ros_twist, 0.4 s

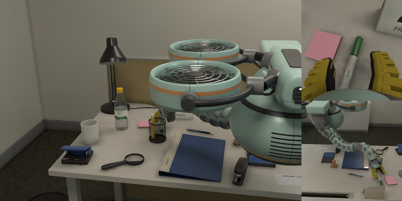R 537 485 54, 58 38 -72, 55 -83 0, 57. Camera -1103 185 775, 91 20 -35, 21 -98 -3

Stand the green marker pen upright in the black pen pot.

twist: {linear: {x: 0.018, y: 0.022, z: -0.076}, angular: {x: 0.00, y: 0.00, z: 0.00}}
gripper: {position: 0.056}
